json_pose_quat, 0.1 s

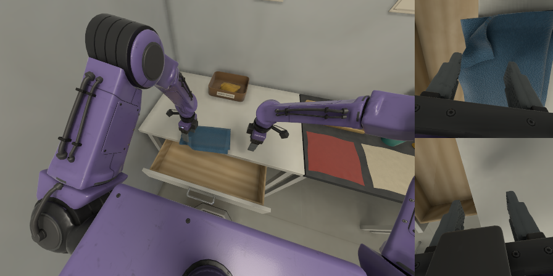R 490 -87 912, 0 0 -100, 100 -1 0, 60. L 472 229 864, -9 2 -100, 99 -14 -9, 60. Base. Head 17 58. Camera 115 21 1475, 51 15 -85, 29 -96 0
{"right": {"position": [0.490, -0.087, 0.912], "rotation": [0.001, -0.711, -0.703, -0.001], "gripper": 0.060}, "left": {"position": [0.472, 0.229, 0.864], "rotation": [0.036, -0.755, -0.655, 0.027], "gripper": 0.060}, "base": [0.000, 0.000, 0.000], "head": [0.296, 1.013]}

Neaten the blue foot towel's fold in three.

{"right": {"position": [0.490, -0.087, 0.911]}, "left": {"position": [0.513, 0.202, 0.879], "rotation": [0.002, -0.711, -0.703, 0.001]}, "head": [0.295, 1.013]}
